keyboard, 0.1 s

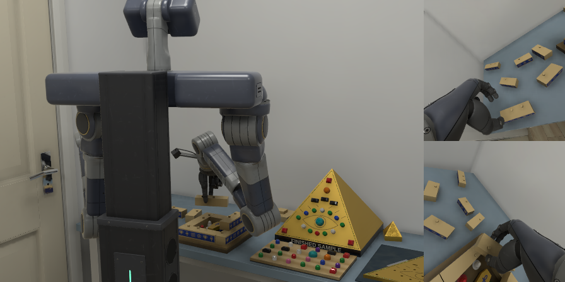R -26 504 1682, -1 100 -1, 15 1 99, 29, tips 15 25 124, 24 70 125, 6 70 125, -10 43 56, -22 42 51. L -357 491 1724, 0 100 0, -30 0 -95, 42, tips 14 -18 124, 24 -75 125, 6 -75 126, -10 -41 66, -22 -39 60. Base. Camera 1423, 0 18 98, 100 2 0

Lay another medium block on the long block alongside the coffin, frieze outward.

R> d7 w1 e6 x14 L> x1
